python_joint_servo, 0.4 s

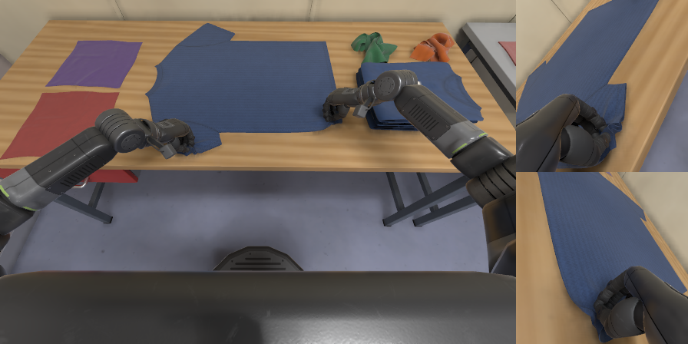R joints 52 43 -56 76 78 -52 -26, 565 -242 815, 1 0 -100, 71 71 1, 0, tips 16 51 119, 20 56 125, 3 57 124, -12 52 122, -28 54 110. L joints 32 55 -47 111 48 -54 16, 446 221 816, 1 0 -100, -86 50 -1, 0, tips 18 -49 120, 20 -61 126, 4 -52 123, -12 -52 122, -28 -54 109. Torso joints 304. Base. Head 0 60. Camera 71 0 1375, 47 0 -88, 0 -100 0
right.servo_j([0.911, 0.758, -0.977, 1.323, 1.353, -0.913, -0.457])
right.gripper.move(0.000)
right.move_thumb(0.016, 0.051, 0.119)
right.move_index(0.020, 0.056, 0.125)
right.move_middle(0.003, 0.057, 0.124)
right.move_ring(-0.012, 0.052, 0.122)
right.move_little(-0.028, 0.054, 0.110)
left.servo_j([0.556, 0.959, -0.823, 1.940, 0.840, -0.949, 0.287])
left.gripper.move(0.000)
left.move_thumb(0.018, -0.049, 0.120)
left.move_index(0.020, -0.061, 0.126)
left.move_middle(0.004, -0.052, 0.123)
left.move_ring(-0.012, -0.052, 0.122)
left.move_little(-0.028, -0.054, 0.109)
torso.move(0.304)
base.move(0.000, 0.000, 0.000)
head.move(0.001, 1.051)

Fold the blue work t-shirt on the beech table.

right.servo_j([0.922, 0.776, -0.975, 1.359, 1.352, -0.944, -0.426])
right.move_thumb(0.021, 0.075, 0.104)
right.move_index(0.020, 0.035, 0.114)
right.move_middle(0.004, 0.046, 0.119)
right.move_little(-0.027, 0.055, 0.110)
left.servo_j([0.575, 0.973, -0.818, 1.970, 0.859, -0.995, 0.297])
left.move_thumb(0.021, -0.075, 0.103)
left.move_index(0.020, -0.035, 0.115)
left.move_middle(0.005, -0.047, 0.119)
